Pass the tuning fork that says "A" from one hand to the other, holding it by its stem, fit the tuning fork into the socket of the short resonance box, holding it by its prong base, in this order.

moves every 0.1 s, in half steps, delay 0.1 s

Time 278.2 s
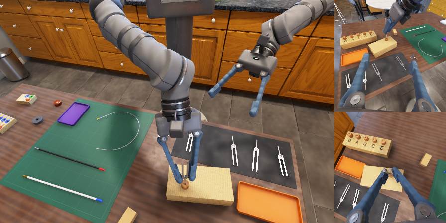C548 R504606291509583445401500484014e451541394 L541593340442554439432510573124e642539430

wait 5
R502506501497500501500
R502512501494500503500
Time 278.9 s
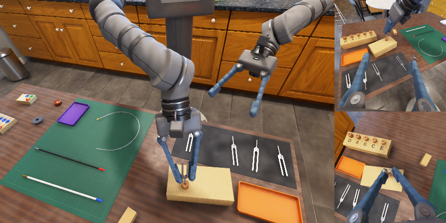C548 R504606291509583445401500484014e451541394 L541593340442554439432510573124e642539430

R502514501
R502512501
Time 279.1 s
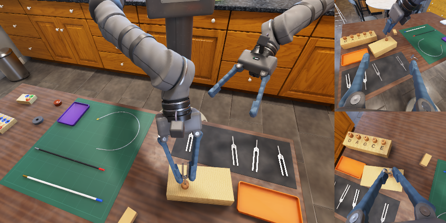C548 R505607291508583444401499484014e451541395 L541593340442554439432510573124e642539430

R500510500
R500510500
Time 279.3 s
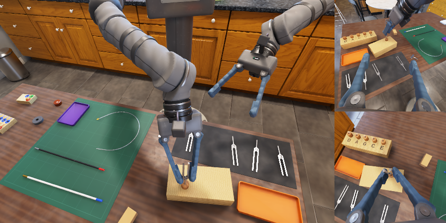C548 R505608291508582443401498484014e451542395 L541593340442554439432510573124e642539430

R500510500
R500516500
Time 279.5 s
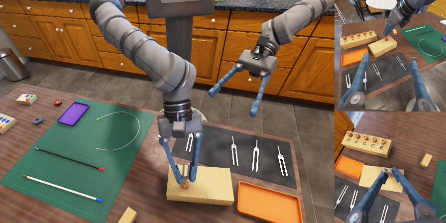C548 R505608291508582443401498484014e451542395 L541593340442554439432510573124e642539430

hold
hold
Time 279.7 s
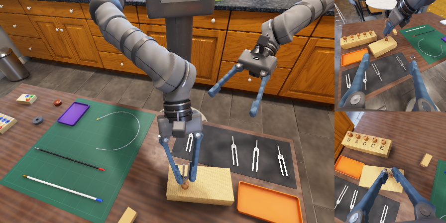C548 R505608291508582443401498484014e451542395 L541593340442554439432510573124e642539430

hold
R499506502503500499500
R499500502
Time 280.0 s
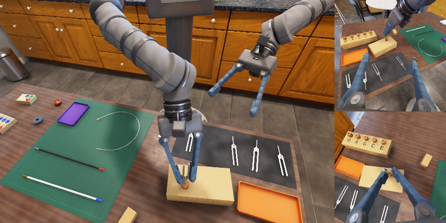C548 R505608291508581443401498484014e451542395 L541593340442554439432510573124e642539430

R499498502
R499500502
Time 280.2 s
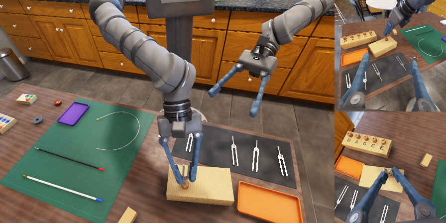C548 R505608291508582443401499484014e451542395 L541593340442554439432510573124e642539430

R500502500
R500506500
R500510500
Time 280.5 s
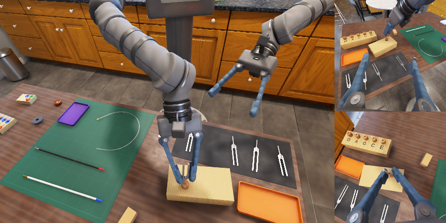C548 R505608291508582444401499484014e451542395 L541593340442554439432510573124e642539430

R500514500
R499512497
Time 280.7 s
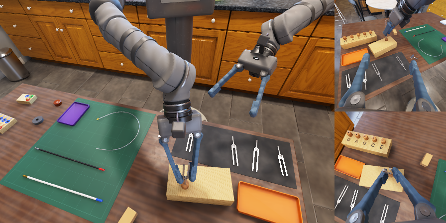C548 R505609291508582444401499484014e451542395 L541593340442554439432510573124e642539430

hold
hold
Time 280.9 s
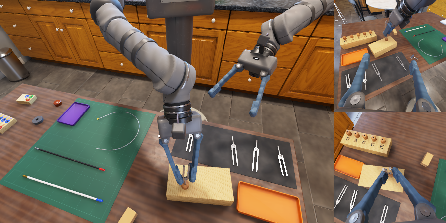C548 R505610291508582444401499484014e451543395 L541593340442554439432510573124e642539430

hold
hold
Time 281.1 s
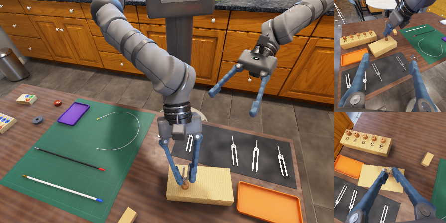C548 R505610291508582444401499484014e451543395 L541593340442554439432510573124e642539430

R500506500
R502510501
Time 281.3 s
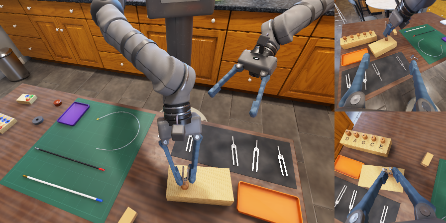C548 R505610291508582444401499484014e452543395 L541593340442554439432510573124e642539430

R500516500
R500520500
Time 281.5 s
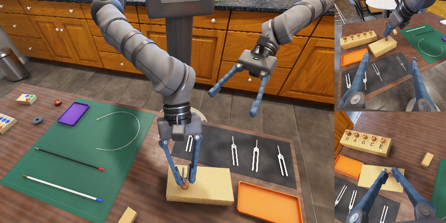C548 R505611291508582443401499484014e452543395 L541593340442554439432510573124e642539430

R500522500
R500522500
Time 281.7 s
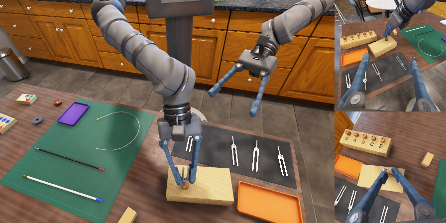C548 R505611291508582443401499484014e452544395 L541593340442554439432510573124e642539430

hold
hold
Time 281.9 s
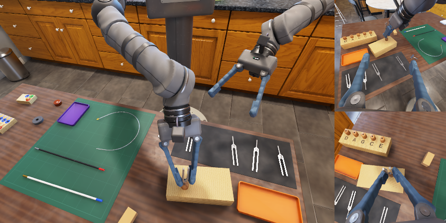C548 R505612291508582443401499484014e452544395 L541593340442554439432510573124e642539430

R502506501
R502500501
R502496501
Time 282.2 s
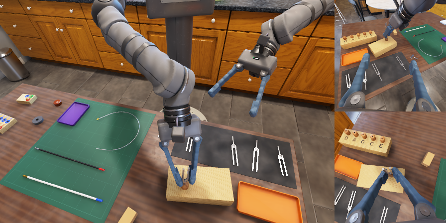C548 R505612291508582443401499484014e452544395 L541593340442554439432510573124e642539430

hold
hold
